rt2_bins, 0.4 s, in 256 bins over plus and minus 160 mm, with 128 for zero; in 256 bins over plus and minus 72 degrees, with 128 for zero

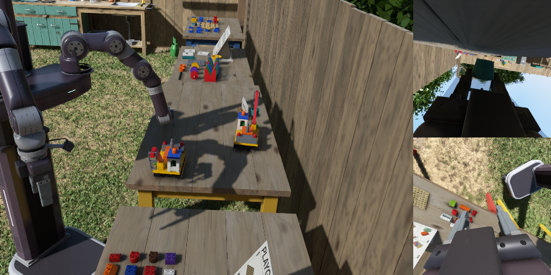R 495 -341 1056, 0 1 -100, -95 32 1, 63. L 161 663 862, -55 78 -30, -81 -58 0, 47. Base. Camera 1287 -825 1677, -44 77 -46, 86 52 4

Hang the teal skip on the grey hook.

0 128 128 128 128 128 128 84 127 128 173 128 128 128 155 128 128 128
